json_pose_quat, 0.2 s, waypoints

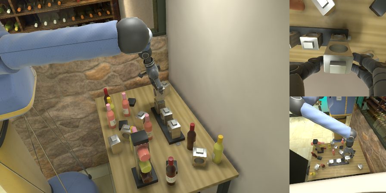R 834 -21 213, 26 1 -97, 1 100 1, 62, tips 0 -42 176, 15 42 178, -15 42 178. Base. Camera 465 -1069 1010, 20 77 -61, 95 -31 -8
{"arm": {"position": [0.834, -0.021, 0.213], "rotation": [0.129, 0.007, 0.992, 0.004], "gripper": 0.062, "thumb": [0.000, -0.042, 0.176], "index": [0.015, 0.042, 0.178], "middle": [-0.015, 0.042, 0.178]}, "base": [0.000, 0.000, 0.000]}

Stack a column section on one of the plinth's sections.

{"arm": {"position": [0.834, -0.021, 0.210], "rotation": [0.124, 0.007, 0.992, 0.005], "gripper": 0.047, "thumb": [0.000, -0.021, 0.171], "index": [0.015, 0.024, 0.175], "middle": [-0.015, 0.025, 0.175]}, "base": [0.000, 0.000, 0.001]}
